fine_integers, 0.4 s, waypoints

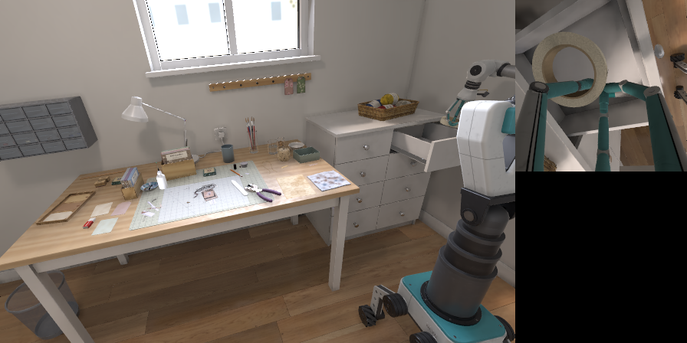R 613 -454 169, 21 1 -98, -64 75 -13, 7, tips 0 -17 198, 3 6 197, -1 6 196. Base. Camera -503 790 617, 89 -11 -45, -16 -98 -8
61267,-45378,16916,-10330,27507,-1024,698,0,-1681,19826,346,572,19654,-91,611,19555,0,0,0

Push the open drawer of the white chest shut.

47263,-39671,18135,-3284,29594,-167,5038,0,2743,17715,-1951,-2867,17557,1406,-2859,17955,5,2,2
